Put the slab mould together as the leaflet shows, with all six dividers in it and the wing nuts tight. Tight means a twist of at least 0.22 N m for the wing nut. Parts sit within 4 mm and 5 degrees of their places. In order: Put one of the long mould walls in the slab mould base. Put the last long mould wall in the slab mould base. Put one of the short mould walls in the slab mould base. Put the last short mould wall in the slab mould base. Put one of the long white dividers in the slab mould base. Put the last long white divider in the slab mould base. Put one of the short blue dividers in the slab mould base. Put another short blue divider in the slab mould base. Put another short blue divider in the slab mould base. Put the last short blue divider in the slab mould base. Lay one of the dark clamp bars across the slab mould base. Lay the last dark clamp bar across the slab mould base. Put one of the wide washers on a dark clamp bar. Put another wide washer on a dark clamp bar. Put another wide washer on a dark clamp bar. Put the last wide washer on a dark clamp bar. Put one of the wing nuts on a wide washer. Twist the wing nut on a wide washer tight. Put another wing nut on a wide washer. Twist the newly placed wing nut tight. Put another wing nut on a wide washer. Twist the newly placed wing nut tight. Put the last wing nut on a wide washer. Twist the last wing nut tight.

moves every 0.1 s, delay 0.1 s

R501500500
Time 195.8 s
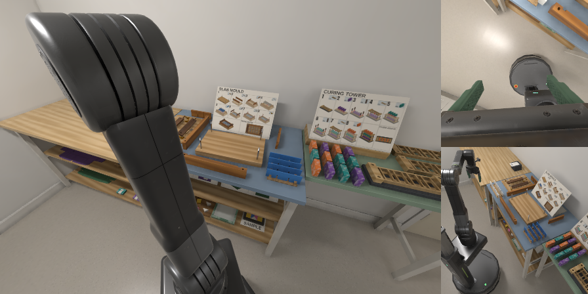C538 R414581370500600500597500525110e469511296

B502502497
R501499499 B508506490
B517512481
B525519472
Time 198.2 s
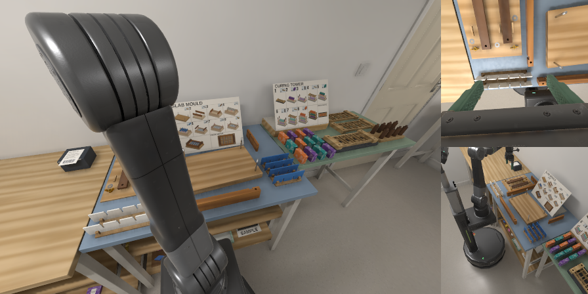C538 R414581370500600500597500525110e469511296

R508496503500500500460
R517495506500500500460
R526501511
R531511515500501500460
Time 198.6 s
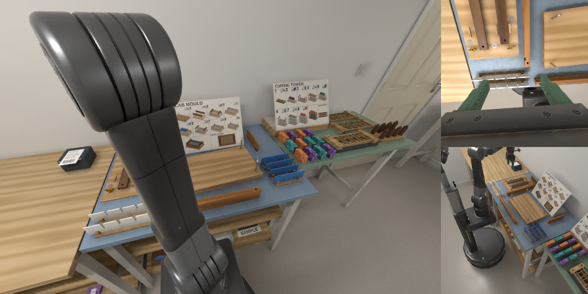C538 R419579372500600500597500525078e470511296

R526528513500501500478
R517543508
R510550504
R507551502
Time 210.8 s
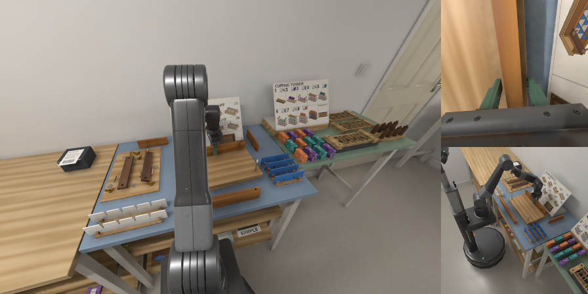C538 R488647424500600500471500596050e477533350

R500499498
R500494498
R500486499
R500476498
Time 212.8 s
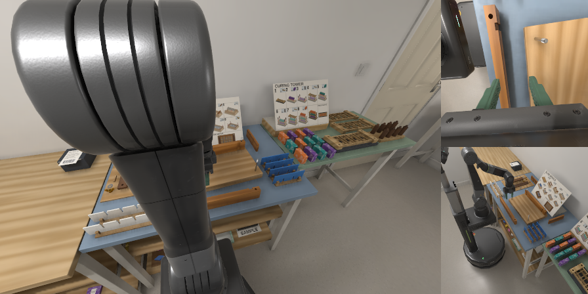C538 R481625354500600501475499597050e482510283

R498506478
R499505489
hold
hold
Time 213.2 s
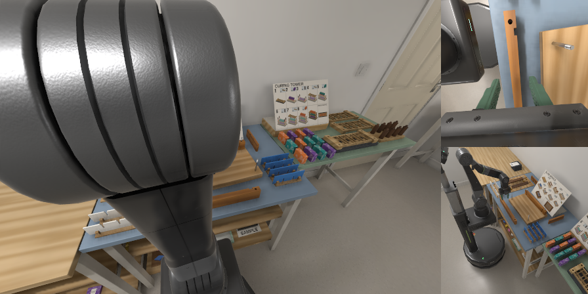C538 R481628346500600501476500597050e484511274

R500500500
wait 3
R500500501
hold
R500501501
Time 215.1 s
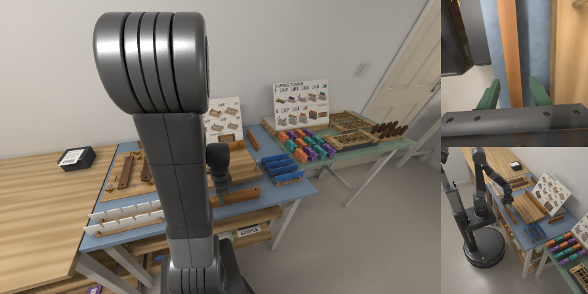C538 R496648350500600500476500597050e481511302

R500514500
R500506499
R500502499
hold
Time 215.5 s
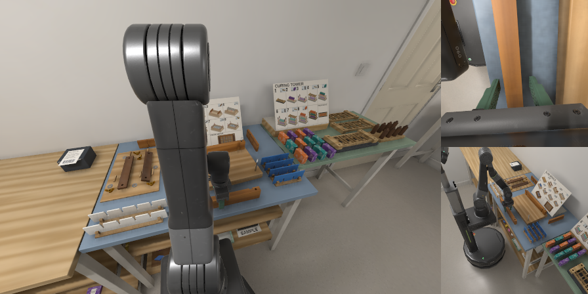C538 R496655350500600500476500597050e480514311

R500500500500500500460
R500499500500500500460
R500499499500500500460
R500500499500500500460
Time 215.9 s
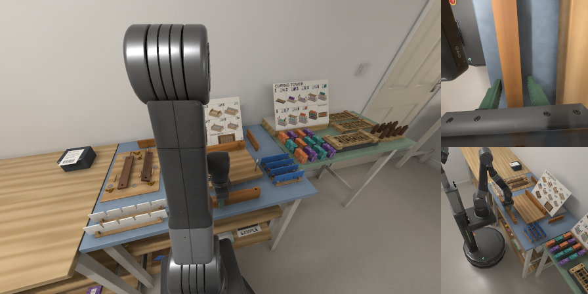C538 R496655350500600500476500597033e480514312

R500500500500500500476
hold
hold
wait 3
R499492500
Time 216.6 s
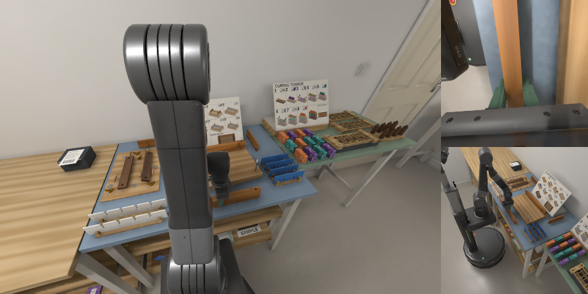C538 R496655350500600500476500597024e480514312

R499482500
R500470500
R500459501
R501453504
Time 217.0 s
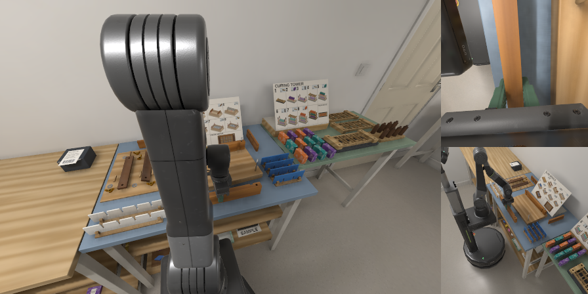C538 R496645350500600500476500597024e481511302

R502452509500499500500
R504455519
R506461529500499500500
R508476540500498500500
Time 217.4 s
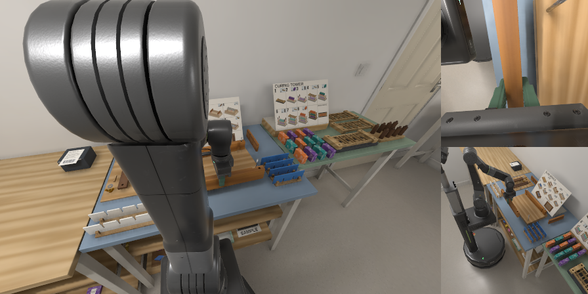C538 R498623358500600500474500597024e481510285

R509490546500498500500
R509500543500498500500
R508504535
R505506522501499499500
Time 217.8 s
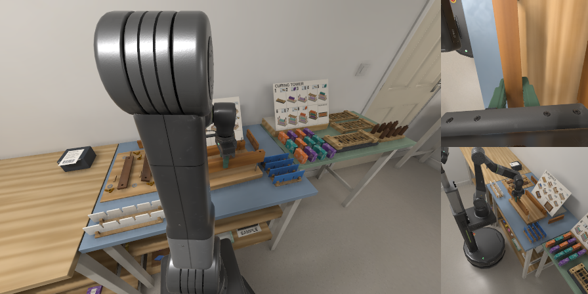C538 R501622374500600500472500596024e482511298

R502506511
R500504503
hold
hold
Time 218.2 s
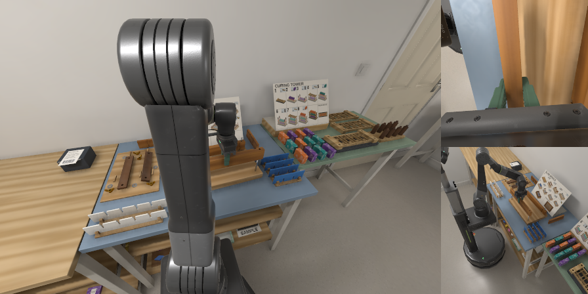C538 R502624379501600500471500596024e482512306

hold
hold
hold
R500498499
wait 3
R499499499
R499501498
R500503498
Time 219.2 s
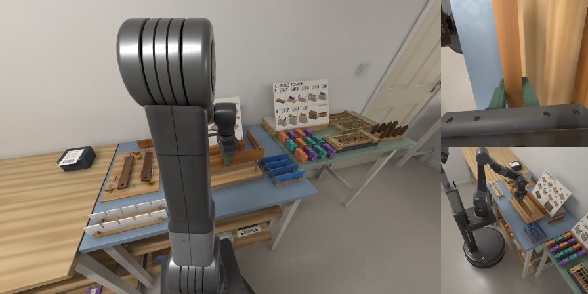C538 R502624379501600500471500596024e482512306

R500504499
R500504500
R499504499
R499504499
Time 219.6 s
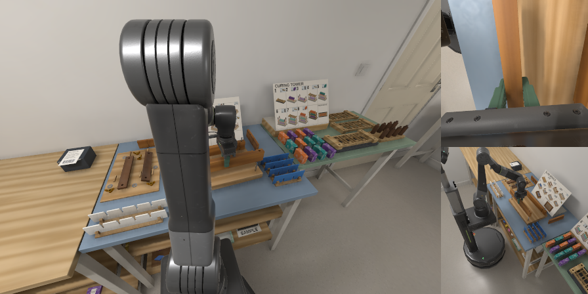C538 R502627379501600500471500596024e482513307

R500504499
R500504499
R500504499
R500504499
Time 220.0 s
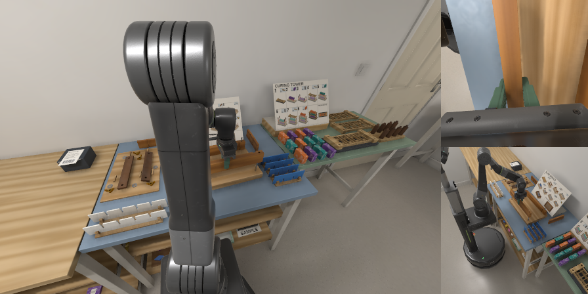C538 R502630379501600500471500596024e482513309

R500504499
R500504499
R499504499
hold
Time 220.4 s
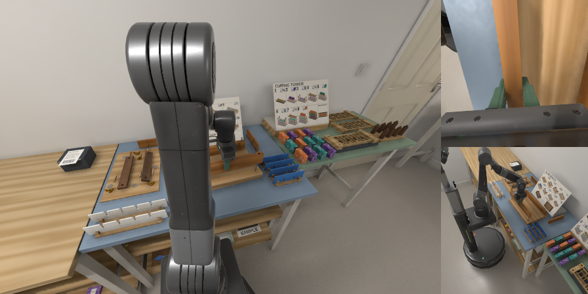C538 R503631379502600501471500596024e482513310

hold
R500499500500500500500
R500499499499500501500
hold
hold
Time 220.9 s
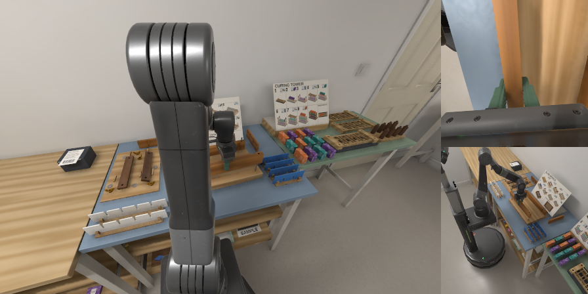C538 R502632379502600500471500596024e482513310

hold
hold
R500499499500500501500
R500504499
R500511499
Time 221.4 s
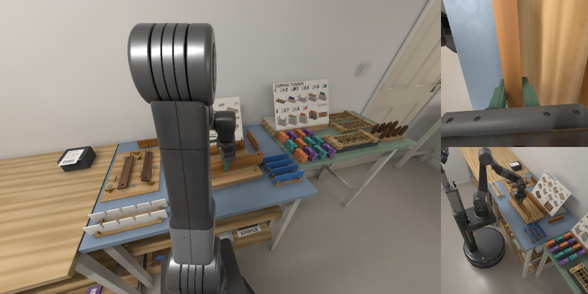C538 R502632379501600500471500596024e482513311

R499519499
R499523499
R500521499500500501500
R500516499
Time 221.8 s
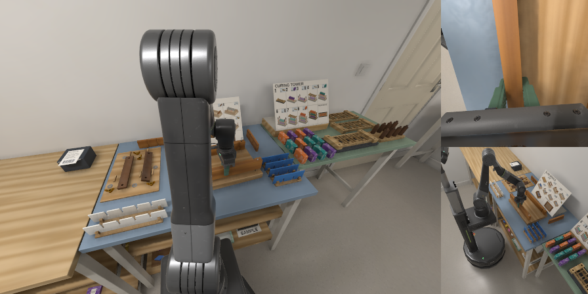C538 R502642379500600500471500596024e483516319

R500510499
R499506499
R499502499
hold
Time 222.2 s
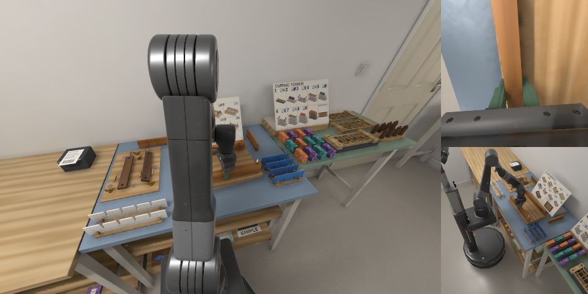C538 R502646379500600500471500596024e483517322

R500499499
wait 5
R499499499500500500526
hold
hold
hold
hold
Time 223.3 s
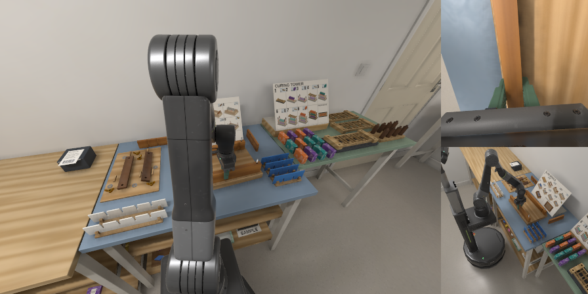C538 R502646379500600500471500596025e483517322

hold
hold
R500493500
R501483500
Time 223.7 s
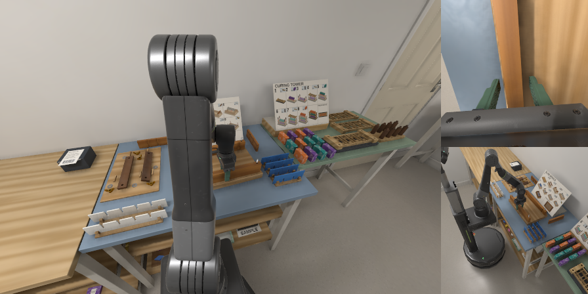C538 R502646379500600500471500596050e483517322

R504473504500503500500
R507467511500508500488
R515473525500516500500
R524485538500524500500
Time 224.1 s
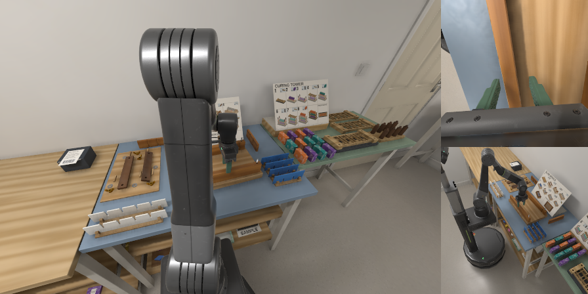C538 R505634383500600500479500598050e483515316

R529494545500529500500
R530497546500529499500
R529499546500529499500
R528499546500529500500
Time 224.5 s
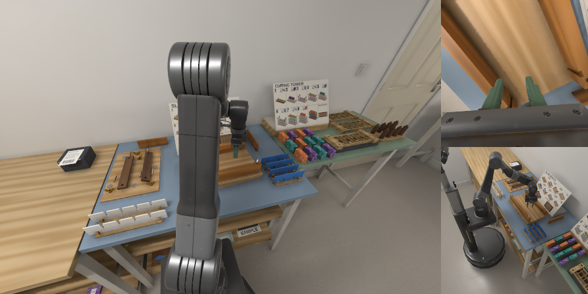C538 R518631402500600500522500597038e488520329

R529499545501529500500
R529500545501529499500
R529500545500529500500
R528499545501529500500
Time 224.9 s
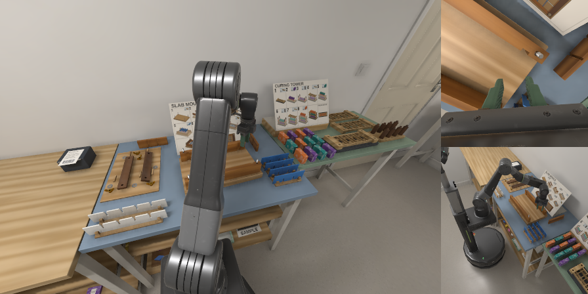C538 R531631423500600500563500578038e495530345

R529500544501529499500
R528500544500529499500
R525502541501526500500
R522503535501522500500
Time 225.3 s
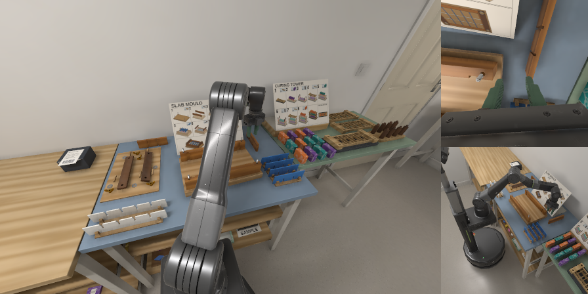C538 R545632445500600499592500539038e505551365

R516504525501517500500
R510505516501511500500
R504503507501505499500
R501501501
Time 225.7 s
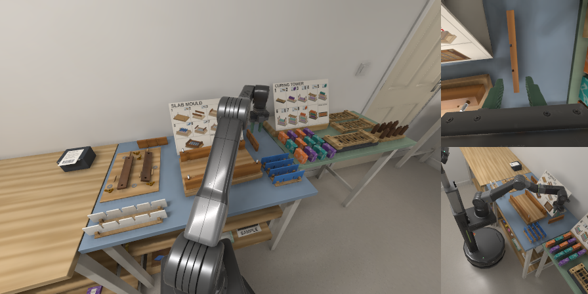C538 R550634453500600500598500522038e508561371

hold
R500499499500500500500
R499499499
hold
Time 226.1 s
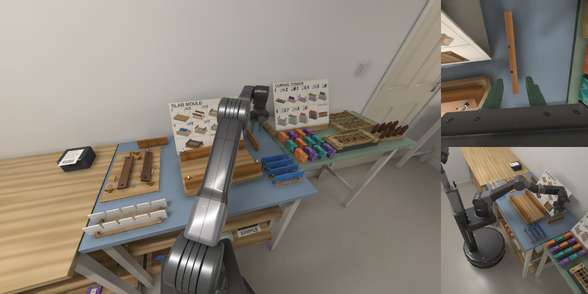C538 R550634454500600500598500521038e508562372

R499505499
R499513499
R499523499
R499531499
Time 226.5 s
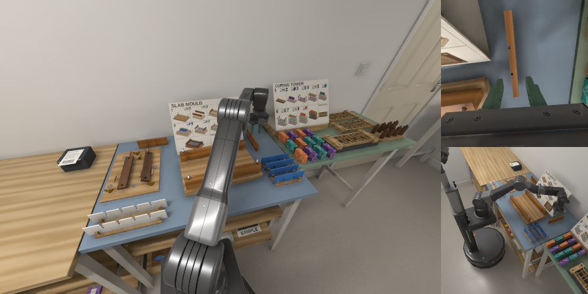C538 R550638454500600500598500521038e508563372

R499532499
R499529499
R499522499
R499514498
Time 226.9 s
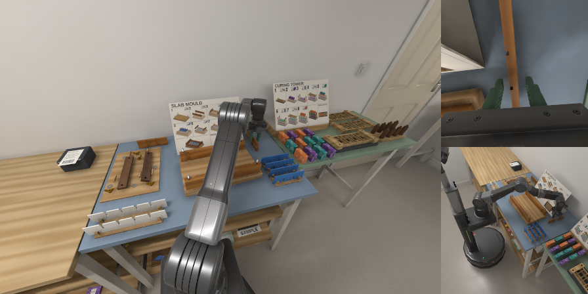C538 R550652454500600500598500521038e509567374

R499506498
hold
hold
R500499499500500500462
hold
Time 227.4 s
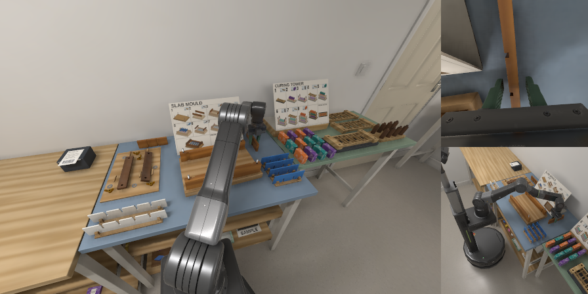C538 R550655454500600500598500521038e509568375

hold
hold
hold
hold
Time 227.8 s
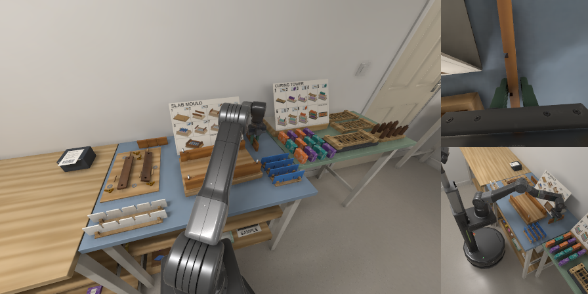C538 R550655454500600500598500521013e509568375

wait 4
R499498499
hold
hold
R499489499
R499478498
R499465497
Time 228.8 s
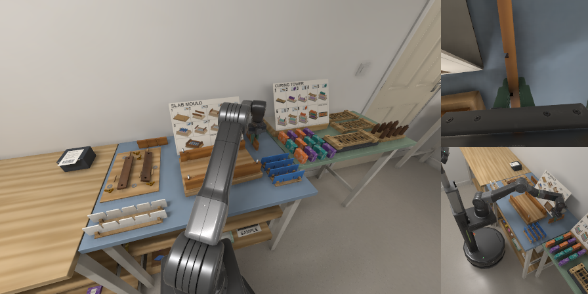C538 R550651453500600500598500521014e509566374

R498456497
R496450492
R494448486500499500500
R491452476
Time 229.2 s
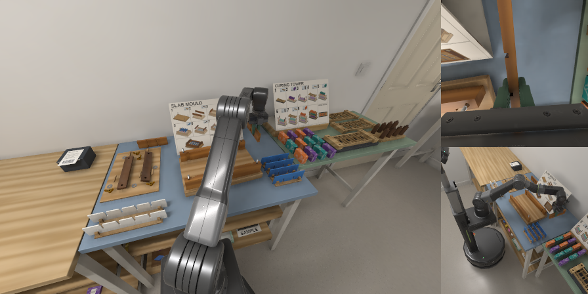C538 R549633451500600500598500521014e507560370

R488459467500498500500
R485470459500498500500
R482481453500498500500
R480491450500497500500
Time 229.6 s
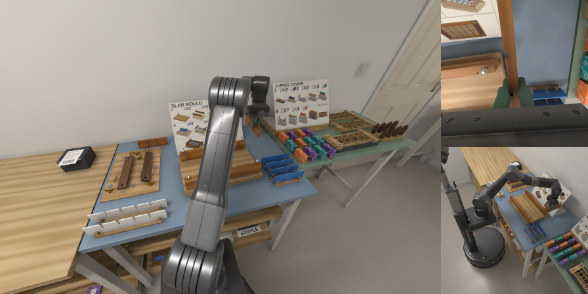C538 R543618436500600500597499524014e503542357

R480498449499497500500
R481507449499498500500
R482514453500498501500
R486522463500498501500
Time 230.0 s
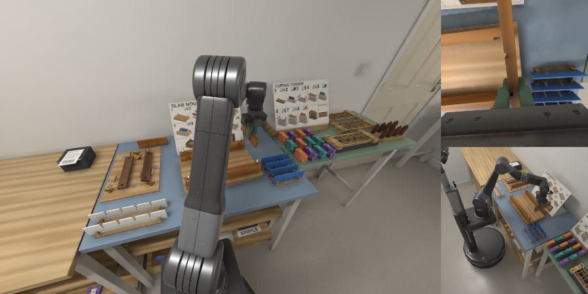C538 R535619414500600500596500528014e497527339

R490527474
R494523486
R498515495
R500508498
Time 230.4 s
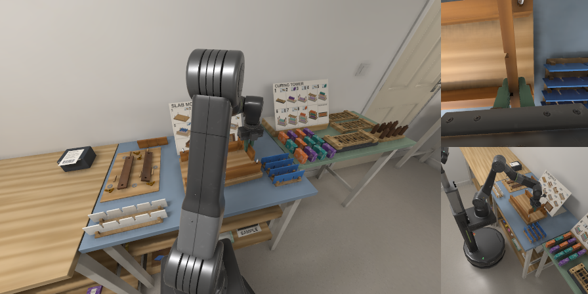C538 R531629405500600500596500529014e495523334

hold
R499498499
hold
hold
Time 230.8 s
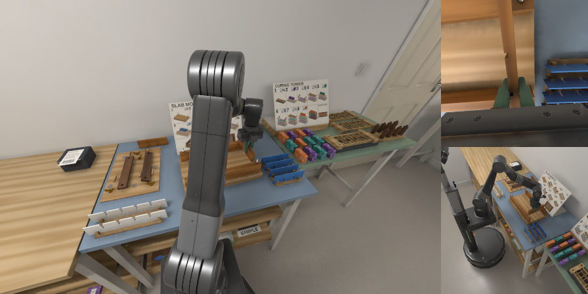C538 R531631405500600500596500529014e495524335

hold
R500500499
R500502499
R499504499
R499504499
R499504499
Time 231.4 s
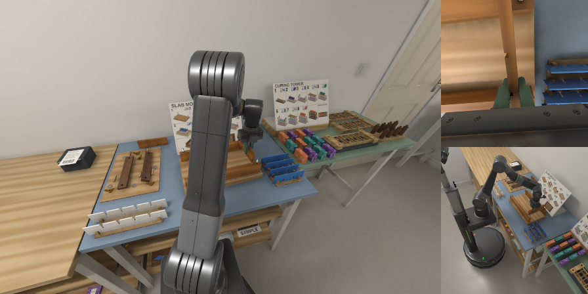C538 R531632405500600500596500529014e495524335

R500504498
R499505498
R499505499
R499504499
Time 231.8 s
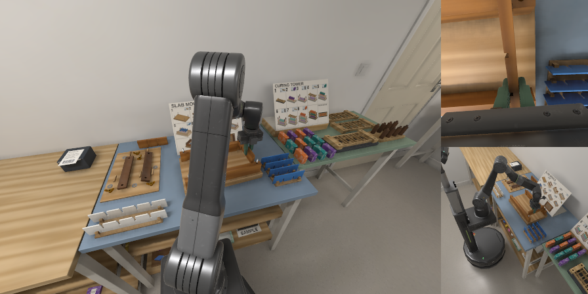C538 R531635405500600500596500529014e496525336

R500504499
R500504499
R499505499
R499504498
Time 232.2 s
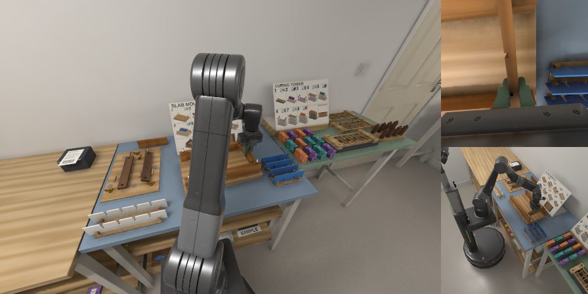C538 R532637405500600500596500529014e496526338

R499504498
R499504499
R499504500
R500504499
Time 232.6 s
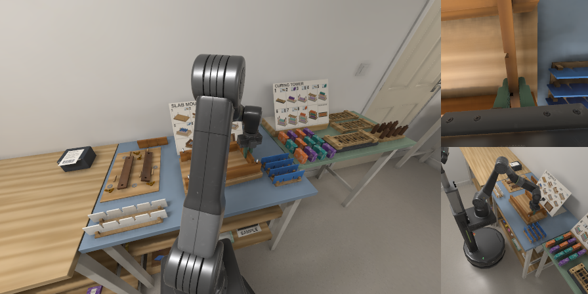C538 R531639405500600500596500529014e496526339

R500505498
R499505499
R499504499
R499504499
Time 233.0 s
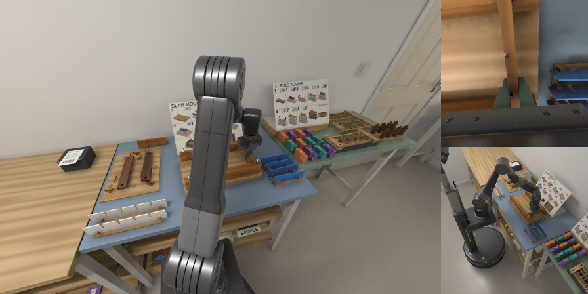C538 R531642405500600500596500529014e497527340

R500504499
R500504499
R499504498
R499505498
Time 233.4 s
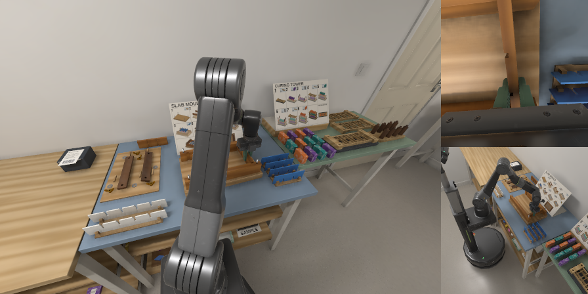C538 R532644405500600500596500529014e497528341

R499504499
hold
R499500499
hold
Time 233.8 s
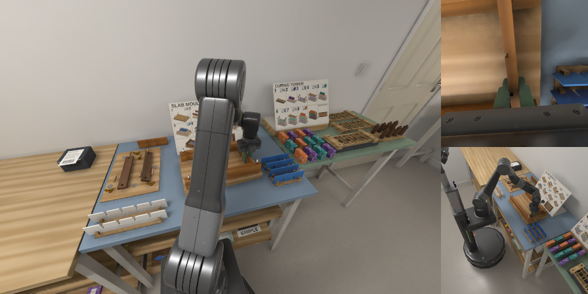C538 R531646405500600500596500529014e497529342

hold
R499500499500500500526
hold
hold
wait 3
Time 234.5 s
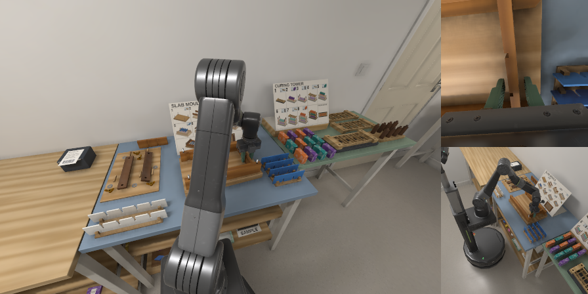C538 R531646405500600500596500529040e497529342

R500497499
R500489499
R499478499
R498465499
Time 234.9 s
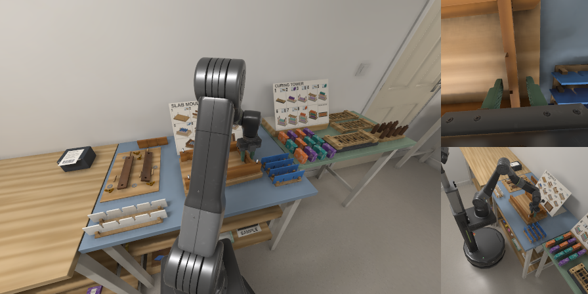C538 R531642405500600500596500529040e496527340

R496455500500501500500
R489451502500504500500
R479452505500507500500
R468459509500510500500
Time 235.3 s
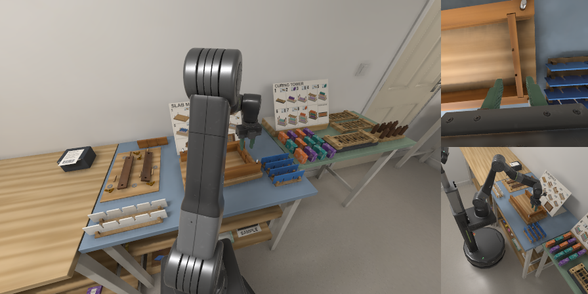C538 R528624406500600500597500525040e494523333

R459469512501513500500
R452479514501515500500
R449487515501516501500
R448494516501516501500
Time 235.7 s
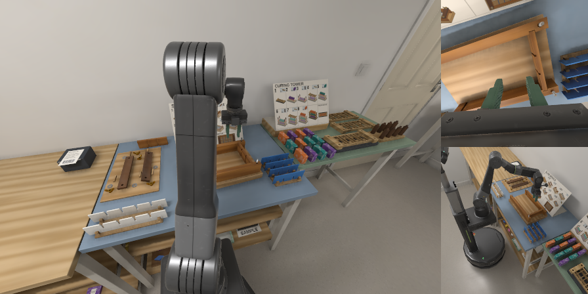C538 R509612412500600501600500504040e486520328

R448498516501516501500
R448499516501517501500
R448500515501517501500
R447500515501517501500
